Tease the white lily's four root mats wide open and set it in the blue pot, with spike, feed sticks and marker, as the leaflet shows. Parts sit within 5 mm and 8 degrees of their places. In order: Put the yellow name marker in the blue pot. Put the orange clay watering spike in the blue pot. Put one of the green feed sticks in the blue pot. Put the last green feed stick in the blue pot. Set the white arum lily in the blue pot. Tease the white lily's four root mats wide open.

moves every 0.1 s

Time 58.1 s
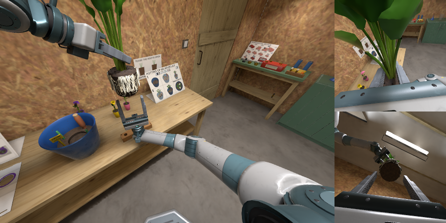C542 R459577351500400500594500535096e537629321 L462537357543556571586500449034e361511267

hold
hold
hold
R501495498500497500500
R502490498500493501500
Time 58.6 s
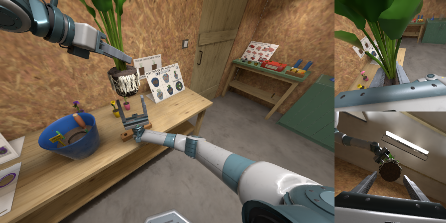C542 R459577351500400500593500536096e537628321 L463537357543556571586500449034e361511268

R502485498500488501500
R502481498499486501500
R501475498499488501500
R501471498500492501500
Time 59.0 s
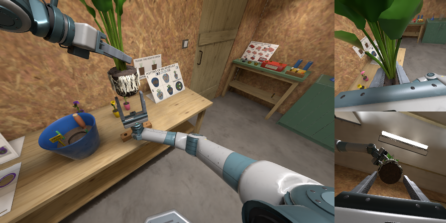C542 R459571351501400501587501549096e538627322 L463537357543556571586500449034e361511267

R502468498e504488511
R502469499500498500500
R502472499
R502477499
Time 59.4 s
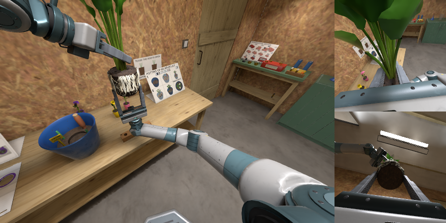C542 R459561351501400501586501551096e540623326 L463537357543556571586500449034e361511267

R502485499
hold
hold
R502495499
hold
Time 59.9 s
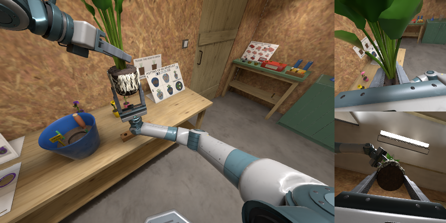C542 R459559351501400501586501551096e540623326 L463536357543555572586500449034e361511267

hold
R502496499500500500532
hold
hold
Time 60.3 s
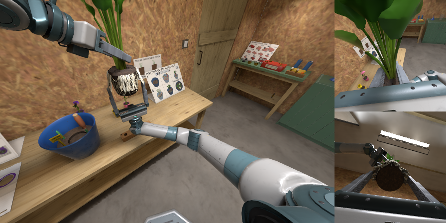C542 R459559351501400500586501551128e540623326 L463536357542555572586500449034e361511267

hold
R501499499
R501504499
R501506499
R502506499
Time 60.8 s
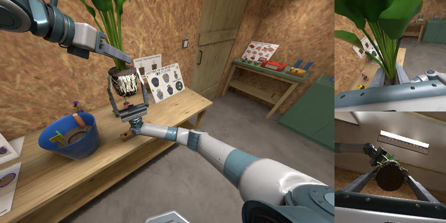C542 R459560351501400501586501551128e540623326 L462537357542556571586500449034e361511267

hold
R502501498
hold
hold
